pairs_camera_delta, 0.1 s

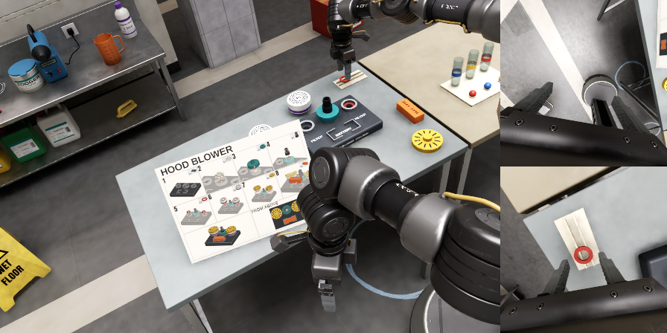R 356 -359 1716, 19 68 71, 28 66 -70, 55. L 157 208 856, 19 67 71, 22 -74 64, 110. Base. Camera 1100, -19 -67 -71

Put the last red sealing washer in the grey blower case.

R: position x=+4 y=+10 z=+11 rotation rx=+0.1 ry=+0.0 rz=+0.0 | L: position x=+0 y=+0 z=+0 | base forward=+0 left=+0 turn_left=+0.0
